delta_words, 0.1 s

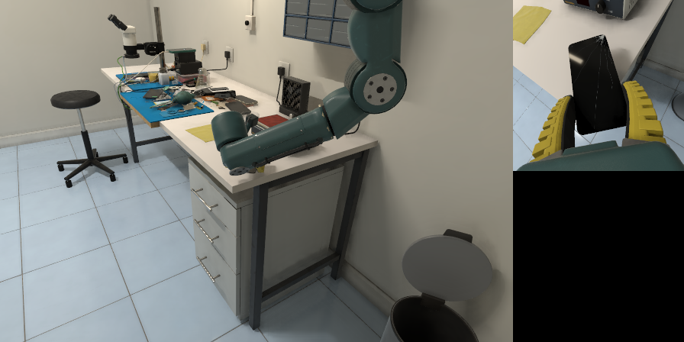R -17 417 780, 13 72 69, 98 0 -20, 69. Base. Camera 1218, 2 49 87, 100 -3 0

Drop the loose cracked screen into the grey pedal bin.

R right 28 up 3 away 17 tipaway 1 cw 6 close 19
